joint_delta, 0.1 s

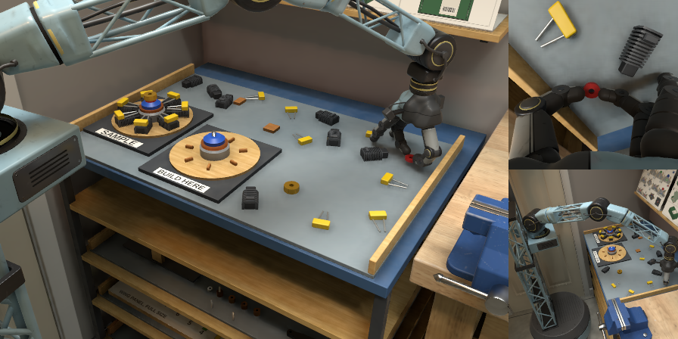R joints 38 73 -3 47 3 60 -91, 766 -575 29, 0 0 -100, 63 77 0, 21, tips 0 -26 158, 30 113 166, 0 18 159, -30 113 166. Torso joints 658. Camera -413 -760 718, 75 39 -54, 46 -89 0

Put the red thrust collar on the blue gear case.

R497460501537498503503485t500504499i500492505m500496498r500492505
